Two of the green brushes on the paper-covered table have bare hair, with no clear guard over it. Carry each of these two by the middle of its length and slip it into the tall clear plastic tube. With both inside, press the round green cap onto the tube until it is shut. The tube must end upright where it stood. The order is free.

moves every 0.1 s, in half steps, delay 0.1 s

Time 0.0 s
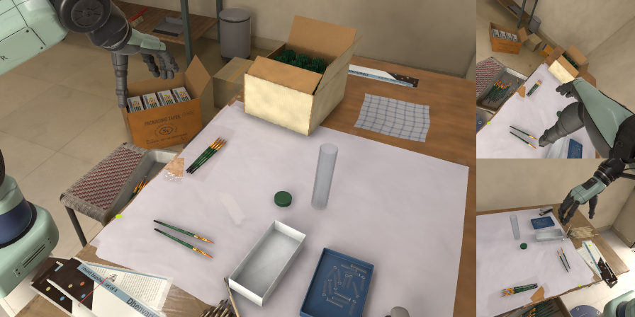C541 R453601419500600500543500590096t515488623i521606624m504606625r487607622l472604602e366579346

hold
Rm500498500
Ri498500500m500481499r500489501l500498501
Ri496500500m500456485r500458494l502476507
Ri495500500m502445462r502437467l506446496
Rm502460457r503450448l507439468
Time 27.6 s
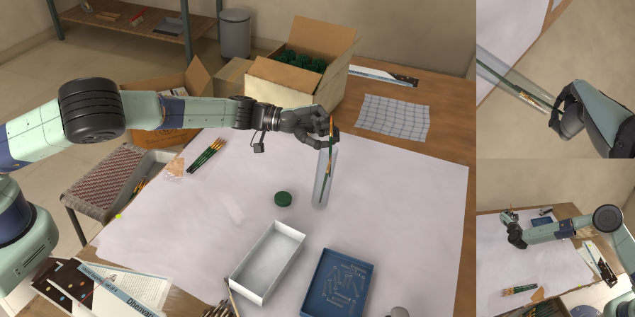C541 R553646427556500417583500556000t518536607i519554608m507545563r490543555l478542551e435602399

Rt500496500i500503500
Rt500494501i499505500
Rt500493501i499509500m500499505r500498504l501498503
Rt500497500m500499506l500499503
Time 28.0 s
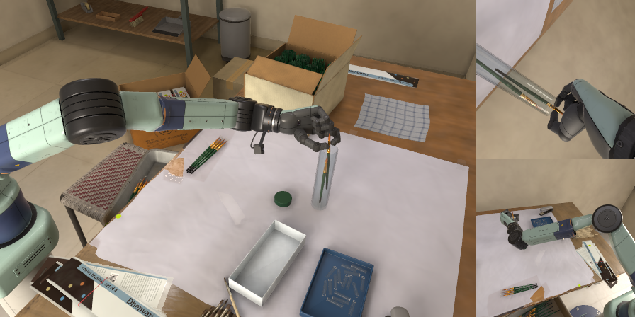C541 R553646427556500417583500556005t518532607i518558608m507545563r490543556l478542551e435602399

Rm500500506r500498507l500499504
Rm500500506r500500504l500499502
Rm500500505r500500502l501498504
Rr500500502l501499504
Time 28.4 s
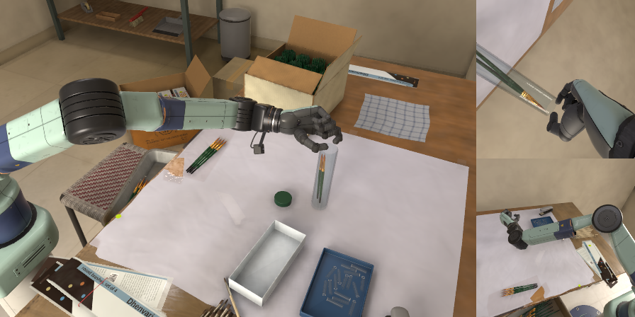C541 R553646427556500417583500556009t518530607i518564608m507544571r490541562l478540555e435602399

Rl501499503
Rm500500501r500500502l500500502
Rr500500502
hold
Rr500499501
R499500502
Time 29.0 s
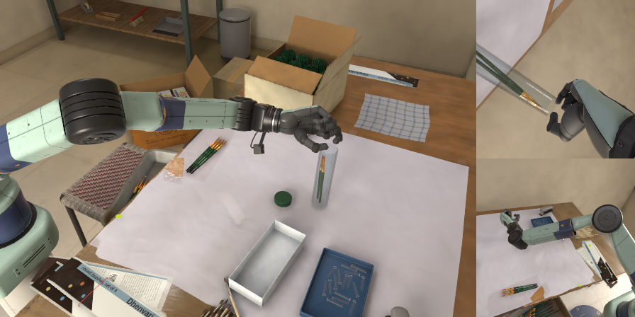C541 R553646427556500417583500556009t518530607i518564608m507544574r490540566l478539560e435602399

hold
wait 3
Rt500497504i499504506m499500504
Rt500487514i500517516m498505523
Rt501475517i500530516m498528543
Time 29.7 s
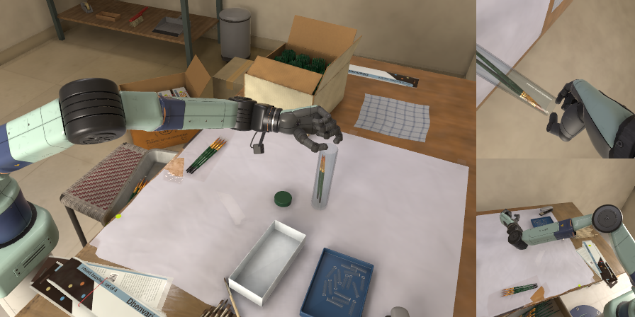C541 R553646428556500417583500556012t518528609i517567612m506543577r490540566l478539560e435602399

Rt499466511i504534508m501552543
Rt499471503m502552527
Rt497483499m501536508
Ri503502500m500517501
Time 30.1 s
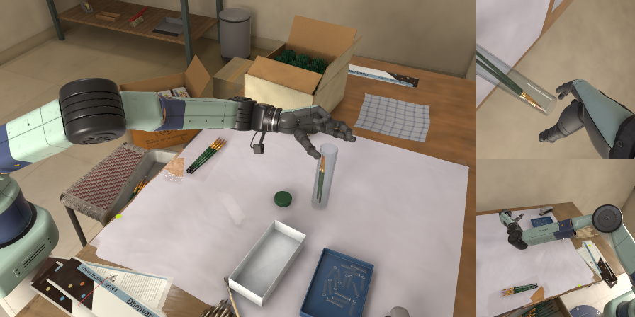C541 R553646428556500417583500556096t516489623i521605624m506599626r490540566l478539560e435602399

Ri503501500
R500498503t500505501i502495501m500495499
R488490514503500503500t500511501i501488501m500489499
R475480529507500504500t500515501i500487501m500489500
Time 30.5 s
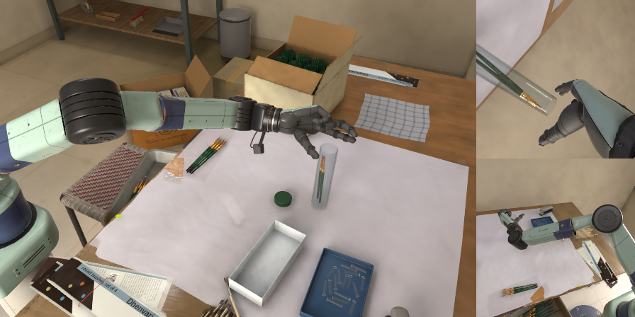C541 R552646428556500417583500556090t515493624i523599626m506599625r490540566l478539560e435602399

R460470540515502508500t500513500i500489500m500488500
R455466543524502513500i500495500m500493500
R448466542531504516500t500505500r500500499l501500499
R445468542537506519500t500504500i500497500m500496500r500500501l501500500
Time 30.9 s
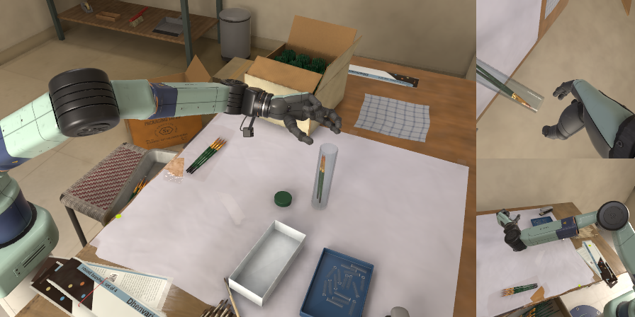C541 R544640435554515417584498555067t515506624i524589626m506589625r490540566l479539559e431596398

R440476541540506521500m500496500
R440484538541506523500i500497500r500500501
R441500528543506521500t500503500i500500499e477474477
R446516522541506520500t500508500i500498500m500497500r500500498l500500498
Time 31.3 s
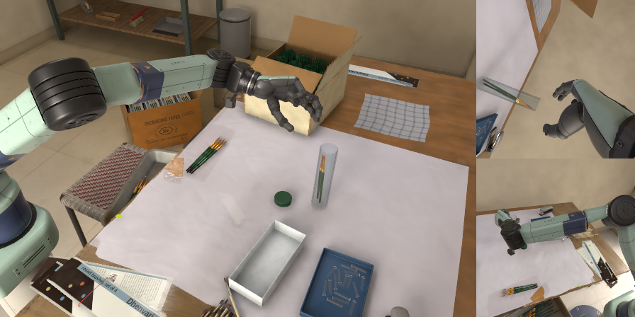C541 R533639442548542423586496551061t515510624i523585626m506585625r490540566l479539560e427591395

R455536509541506520500t500499500i500499500m500499500r500500499l499500500
R464550498540506521500
R476560487541506523500m500501500r500500501l500500501
R486564483541506523500
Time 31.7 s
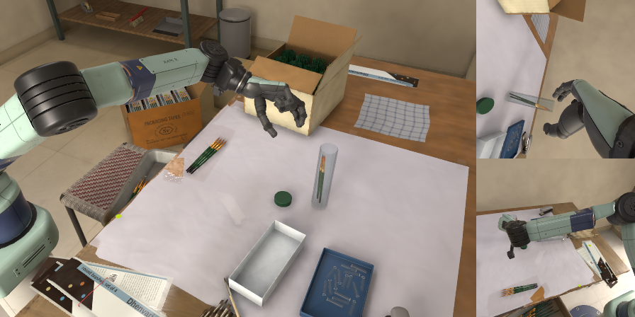C541 R526646444540562433588495547059t515510624i523585626m506584625r490540565l478539559e425590391

R494568479543504521500
R500568476541504520500
R505568473541506520500
R508568473540506521500
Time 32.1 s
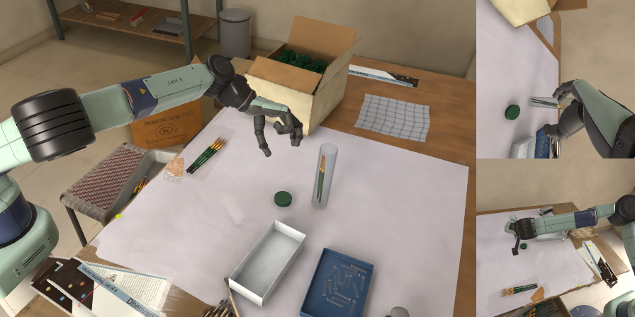C541 R525660440527584453590495543060t515509624i523585626m506584625r490540566l479539560e426598378

R511570472541506523500
R511570472543504521500
R514570472541504520500
R512566474540504519500e503560454
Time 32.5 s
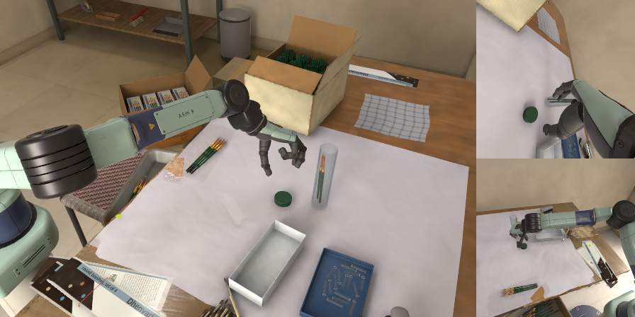C541 R526673436513596476592497539060t515509624i523585626m506584625r490540566l479539560e428609368

R511562478535504517500e501542469
R509554481531504516500e499528480
R506544487525504514500e501520487
R505534491519504509500e501518490
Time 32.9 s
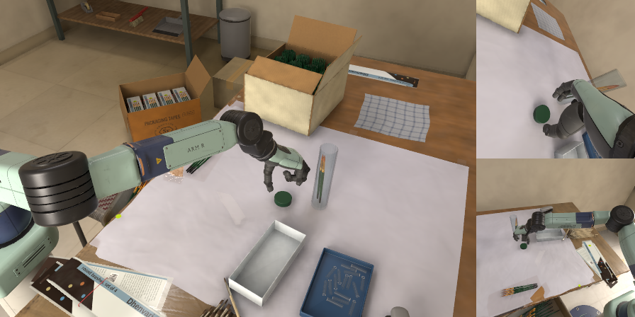C541 R528684433502600495593499536060t515509624i523585626m506584625r490540566l479539560e428616364

R502520494512502505500e501510493
R501510498
hold
hold
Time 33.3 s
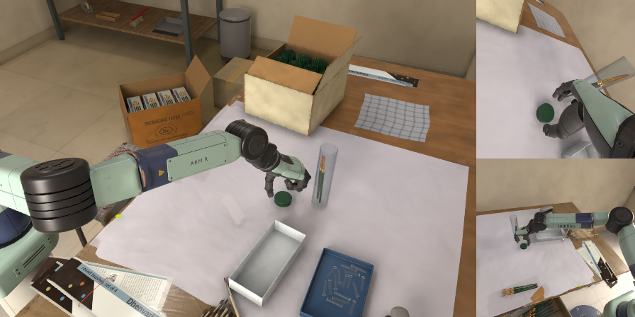C541 R528686433500600500594500535060t515509624i523585626m506584625r490540566l479539560e428617363

hold
R499514502e500492506
R497528503e502486513
R497534503e505490512
R499532502
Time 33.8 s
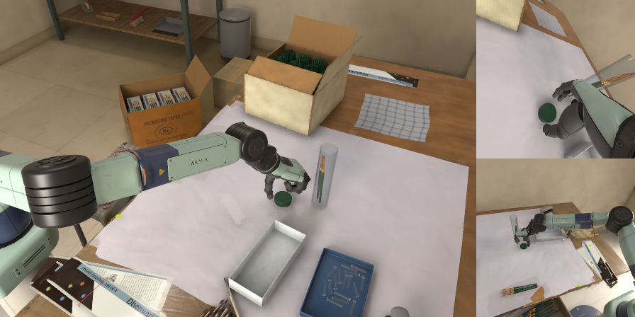C541 R528689433500600500594500535060t515509624i523585626m506584625r490540566l479539560e428616364

R500524500
R500520500
hold
hold
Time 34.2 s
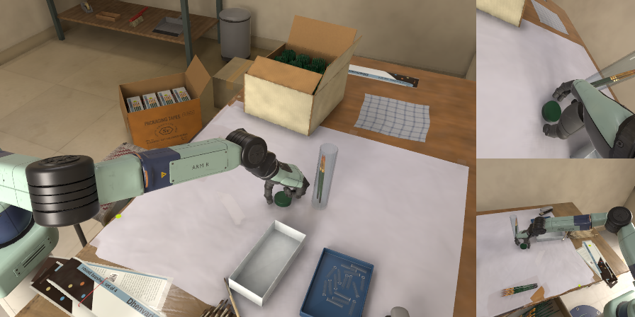C541 R528694433500600500594500535060t515509624i523585626m506584625r490540566l479539560e429616365

hold
Rt500506500i500496500m500495500
hold
Ri500495500m500495500
Rt500504500i500495500m500495500
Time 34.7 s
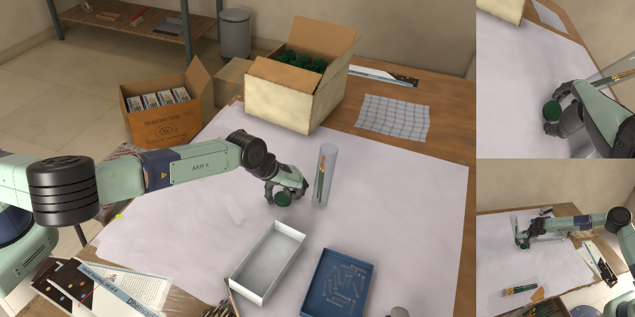C541 R528694433500600500594500535052t515514624i523581626m506580625r490540566l479539560e429617365

Rt500504500i500495500m500495500
Ri500495500m500495500
Rt499504500i500495500m500495500
Rt499499500i500495500m501500500
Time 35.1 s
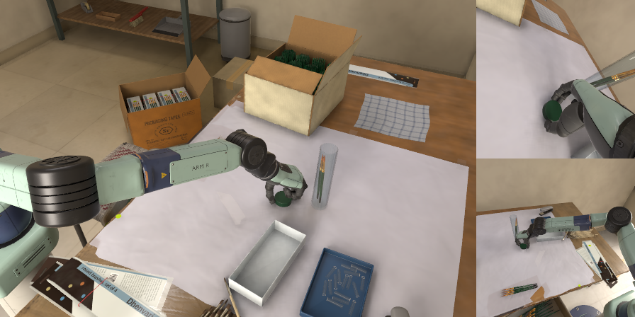C541 R528694433500600500594500535044t516517624i523576626m506575625r490540566l479539560e429617365

Rt500501500i500499500m500499500
Rt501509499i500497499m500496499r500501499l500500499
Rt502518497i499494499m500492498r500500497l501500497
Rt502522496i499491498m500490497
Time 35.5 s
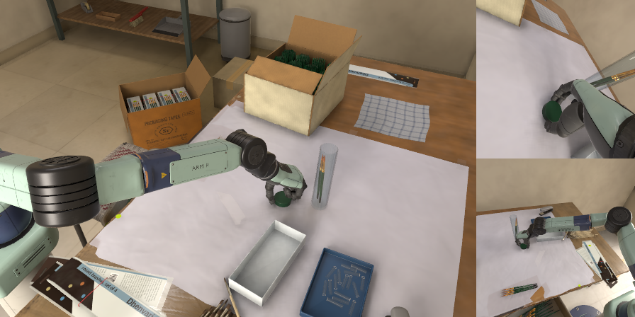C541 R528694433500600500594500535041t515517624i524574625m506573626r490540565l479539559e429617365

Rt502520496i499490498r500500497l501501497
Rt501520496i499488498m499488497r500500497l501500497
Rr500500497l500500498
Rm500489497r500500497l500500498
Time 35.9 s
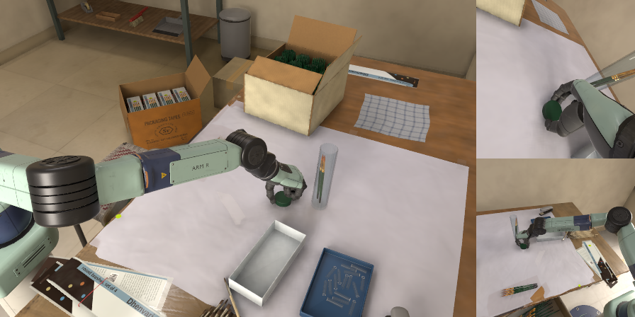C541 R528694433500600500594500535039t516519624i524573625m506573625r490540562l479539556e429617365

hold
Rt501521496r500501497l500501498
R500498500
R498488499499502502500
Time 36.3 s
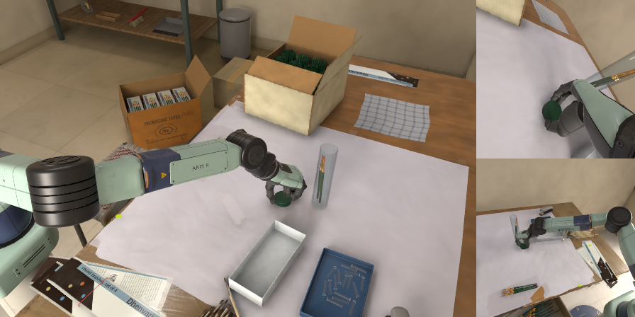C541 R528694433500600500594500535039t515518625i524573626m506572626r491540558l479540553e429617365

R496474499499504502500t502522495r499501499l500501499
R493454496500508500500
R488436495500510500500
R487414491500514500500r500501499l500501499
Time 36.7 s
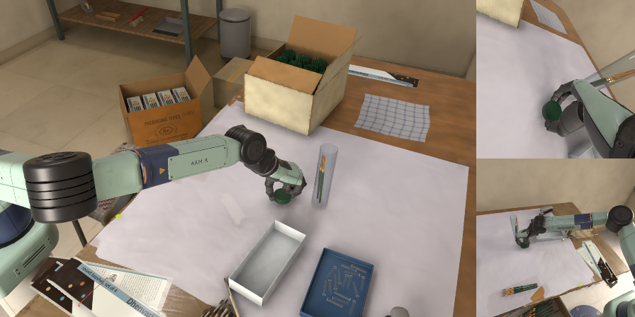C541 R527690433500600500594500533039t516518625i524573626m506572626r490541557l478541552e428614365

R485398490500516500500
R486382488500518500500
R494374489500520500500
R508370491499520502500
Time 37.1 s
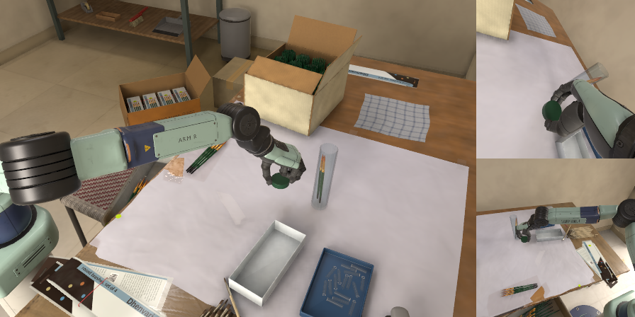C541 R524670431500600500597500522039t516518625i524573626m506572626r490542556l478542551e421600366

R525372493499520502500
R549382498499520502500
R569396500500518500500
R587424501500514500500
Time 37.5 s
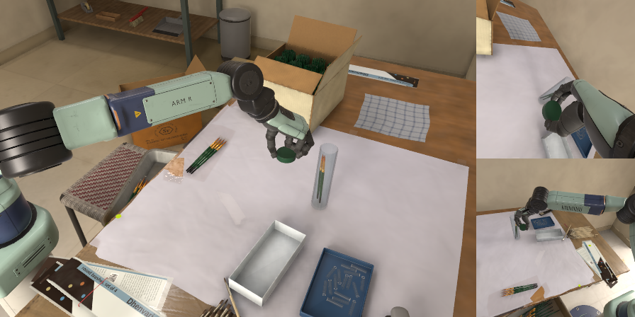C541 R530647430500600500600500510039t516518625i524573626m506572626r490542556l478542551e422595375

R592450498500510500500
R586478498500506500500
R572494497
R551506497
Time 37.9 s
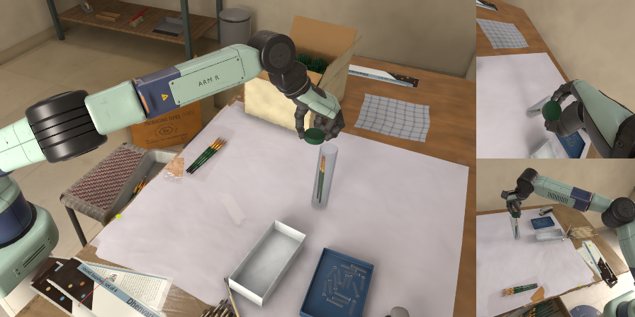C541 R545638430499600500600501504039t516518625i524573626m506572626r490542556l478542551e433602389

R532508496
R515506498
hold
hold
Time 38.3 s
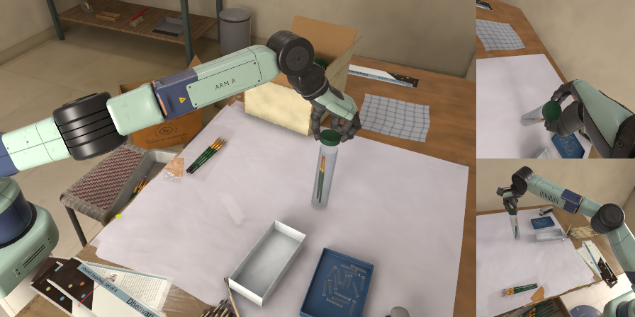C541 R551640429499600500600501504039t516518625i524573626m506572626r490542556l478542551e435605393

hold
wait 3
R502512501
R502522501
R502528501
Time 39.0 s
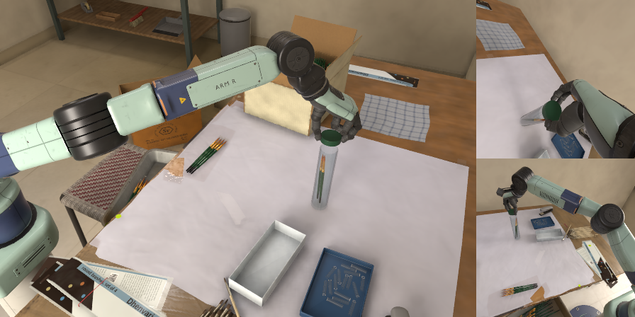C541 R551640429500600500600500504039t516518625i524573626m506572626r490542556l478542551e435605393

R500524500
R500516500
R500510500
hold
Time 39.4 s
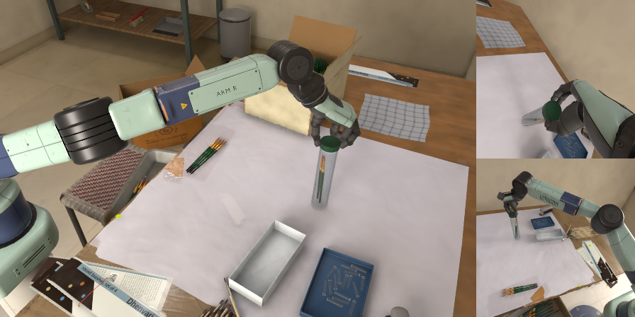C541 R551644429499600500600501504039t516518625i524573626m506572626r490542556l478542551e435607391

hold
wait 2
R498500499
R498502499
hold
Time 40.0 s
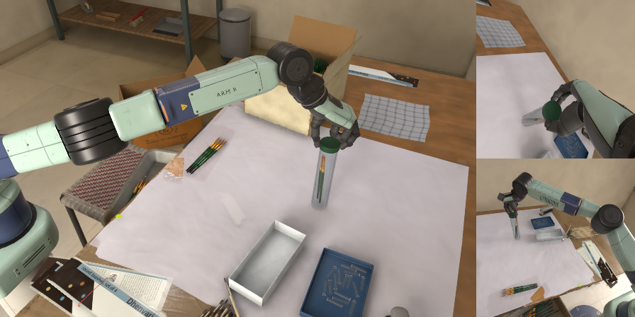C541 R551645429499600500600501504039t516518625i524573626m506572626r490542556l478542551e435607391

R500504500
R500504500
R500506500
R500506500
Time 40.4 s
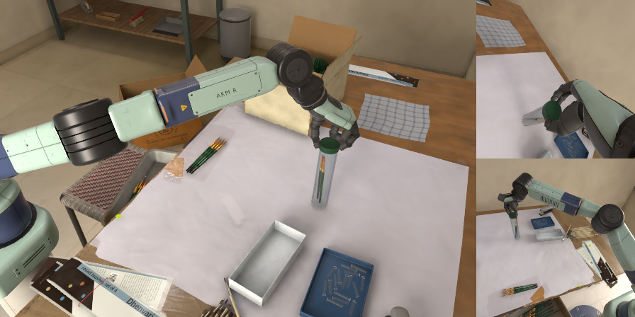C541 R551646429500600500600500504039t516518625i524573626m506572626r490542556l478542551e435607391

R500508500
R500508500
R500508500
R500506500
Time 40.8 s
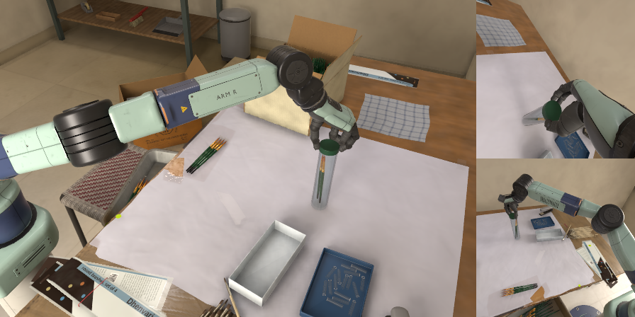C541 R551647429500600500600500504039t516518625i524573626m506572626r490542556l478542551e435607390

hold
hold
hold
R500504500t502531491i498484496m500486495r500501500
R500506500t502534489i497482495m500484494
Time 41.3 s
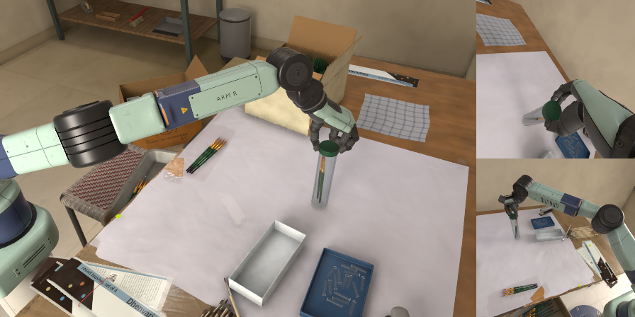C541 R551648429500600500600500504039t516518625i524573626m506572626r490542556l478542551e435607390

R500508500t502536489i497481495m500482494
R500508500
R500508500
R500510500
R500512500
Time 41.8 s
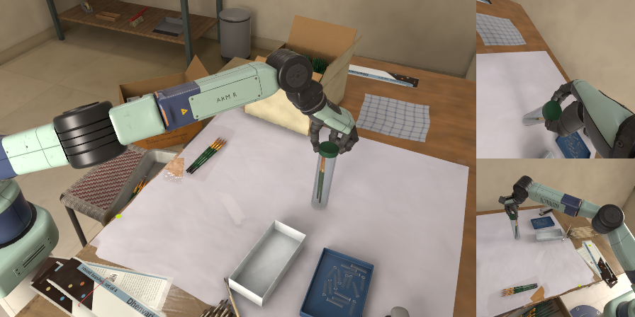C541 R551648429500600500600500504039t515519625i523572626m507572625r490543556l478542551e435607390

R500514500
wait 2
R499514502
R499516502
hold
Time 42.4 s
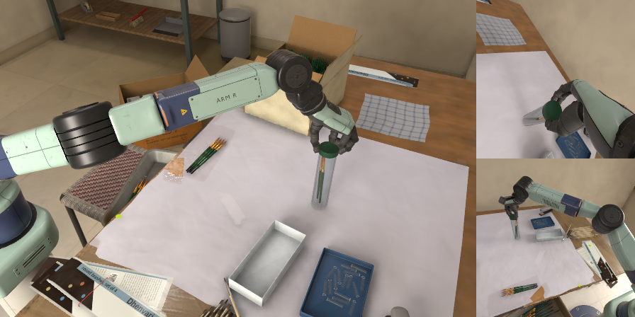C541 R551649429500600500600500504039t515519625i523572625m507572625r490543556l478542551e435607389

R500516500
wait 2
R499510502t502519496i499490498m499491497
R499502502t500501500i500500501m500499500
Rt500498500i500502500m500502500
Rt500496500i500504500m501504500
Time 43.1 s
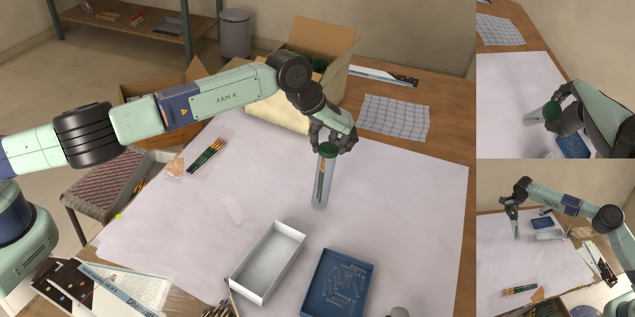C541 R551649429500600500600500504042t515516625i524574626m507573626r490543556l478542551e435607389

Rt500493499i500509499m500509499r500499502l500499501
Rm500509500r500498504l501497503
Rt500497500i500504500m499505500r500499503l500499504
R500496500t500496500i500505500m500505500r500499506l500499503
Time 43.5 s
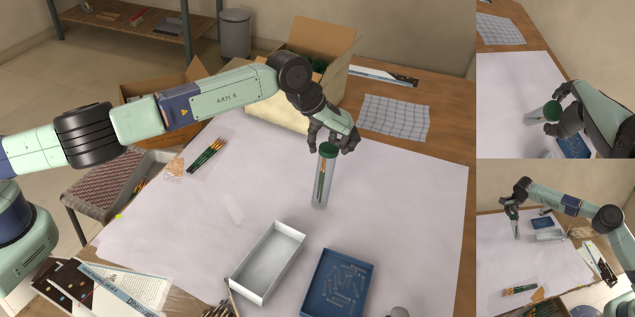C541 R551649429499600500600501504057t515510624i524582625m507582625r490541559l478540554e435608389

R500486500t500493500i500508500m500508500l500501504
R497472500t500493500i500508500r500499505l501499504
R494456500r500500502l501499504
R489444498r500500502
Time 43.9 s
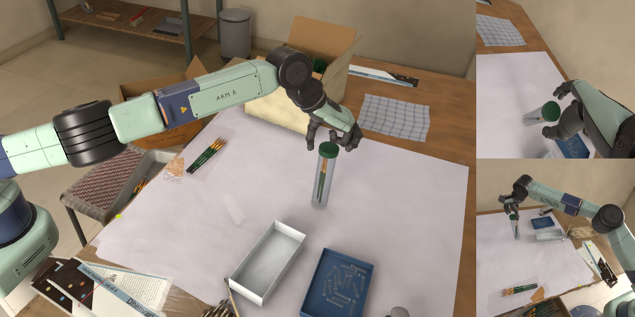C541 R550645429500600500600500504072t515503624i524590626m507590625r490540565l479539559e435606390

R479432497
R467424495
R454420495
R443424495
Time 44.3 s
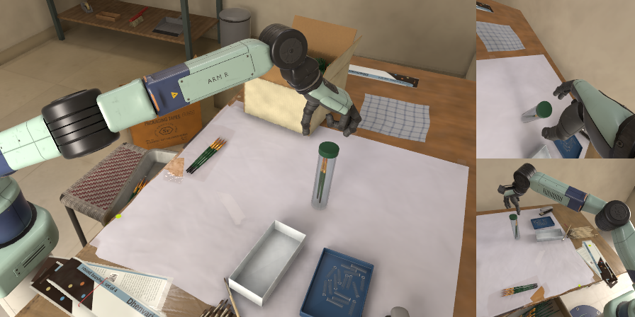C541 R546634429500600500600500504073t515502624i524591626m507590625r490540566l479539560e433602390

R438438491
R439452494
R447470494
R456482496
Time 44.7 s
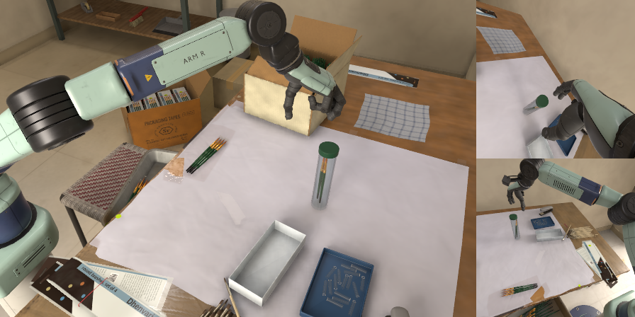C541 R535622428500600500600500504073t515502624i524591626m507590625r490540566l479539560e423591382

R473492498
hold
hold
hold
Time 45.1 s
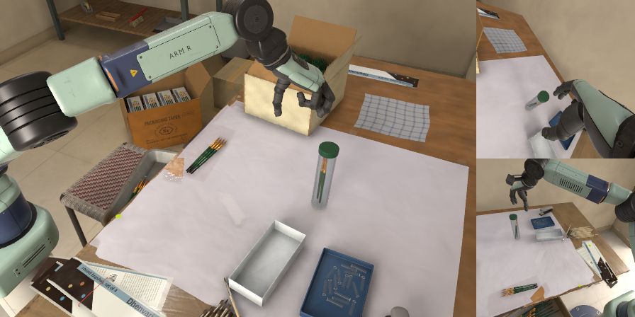C541 R531621427500600500600500504073t515502624i524591626m507590625r490540566l479539560e420589380

hold
hold
hold
hold
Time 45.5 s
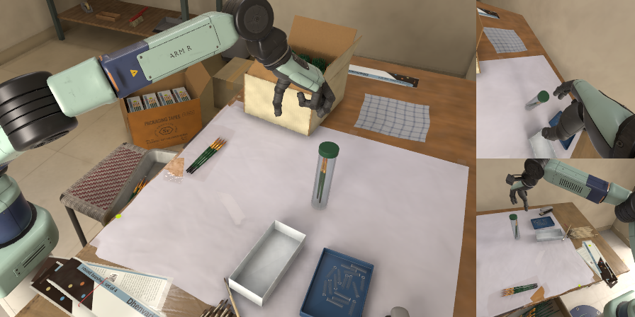C541 R531621427500600500600500504073t515502624i524591626m507590625r490540566l479539560e420589380

hold
hold
hold
hold
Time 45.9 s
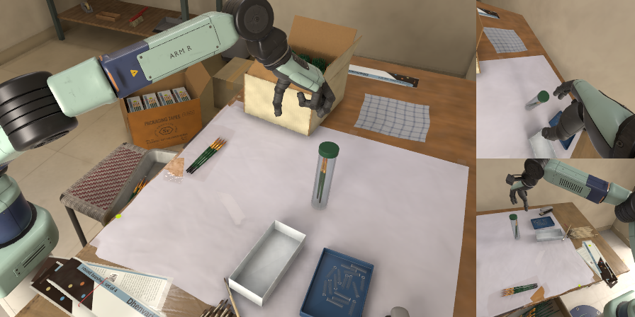C541 R531621427499600500600501504073t515502624i524591626m507590625r490540566l479539560e420589380

done
